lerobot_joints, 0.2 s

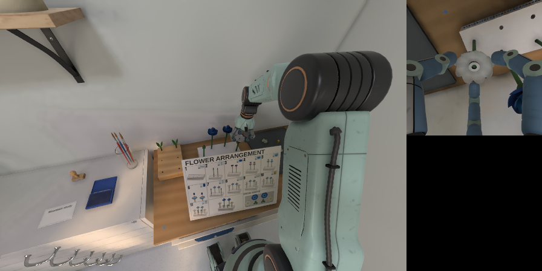R joints 17 23 97 4 51 -56, 474 -147 968, 1 0 -100, 80 60 1, 53, tips 0 -35 146, 30 17 146, -30 17 146. Torso joints 259. Base. Camera 50 187 1509, 66 -20 -72, -28 -96 0
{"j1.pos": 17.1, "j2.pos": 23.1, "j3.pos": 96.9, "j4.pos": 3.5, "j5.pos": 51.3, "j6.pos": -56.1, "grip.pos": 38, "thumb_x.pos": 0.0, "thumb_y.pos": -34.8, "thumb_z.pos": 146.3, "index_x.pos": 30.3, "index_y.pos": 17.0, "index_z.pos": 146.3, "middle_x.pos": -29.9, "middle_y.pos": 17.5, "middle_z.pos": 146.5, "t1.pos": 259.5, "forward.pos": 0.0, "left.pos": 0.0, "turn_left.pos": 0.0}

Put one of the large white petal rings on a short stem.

{"j1.pos": 17.1, "j2.pos": 23.2, "j3.pos": 97.0, "j4.pos": 3.5, "j5.pos": 51.0, "j6.pos": -56.1, "grip.pos": 27, "thumb_x.pos": 0.0, "thumb_y.pos": -33.3, "thumb_z.pos": 146.1, "index_x.pos": 29.2, "index_y.pos": 16.9, "index_z.pos": 146.6, "middle_x.pos": -27.5, "middle_y.pos": 16.3, "middle_z.pos": 145.8, "t1.pos": 259.5, "forward.pos": 0.0, "left.pos": 0.0, "turn_left.pos": 0.0}
